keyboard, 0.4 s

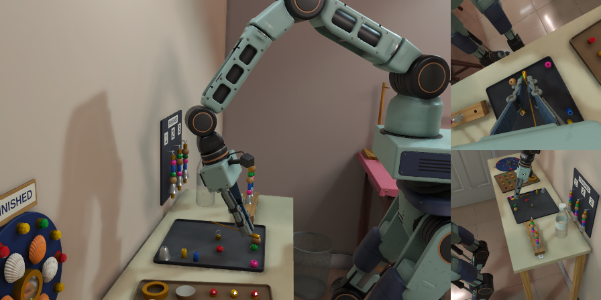R 64 425 974, 41 91 2, -29 15 -94, 9. Base. Camera 499, 1 24 97, 100 -4 0

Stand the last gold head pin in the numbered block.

> d1 r12 w27 i10 e9 j8 x9
